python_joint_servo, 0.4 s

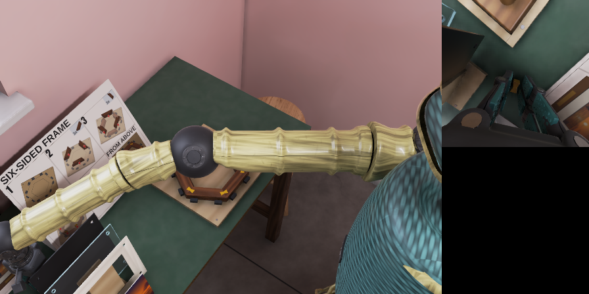R joints 94 -16 44 35 -44 -71 -57, 910 221 25, -7 0 -100, 99 13 -7, 22. Torso joints 657. Base. Camera 291 537 1314, 20 -56 -81, -94 -34 0
arm.servo_j([1.636, -0.278, 0.760, 0.614, -0.768, -1.244, -1.003])
arm.gripper.move(0.022)
torso.move(0.657)
base.move(0.000, 0.000, 0.000)

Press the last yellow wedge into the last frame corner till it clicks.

arm.servo_j([1.635, -0.278, 0.760, 0.612, -0.768, -1.245, -1.004])
arm.gripper.move(0.000)
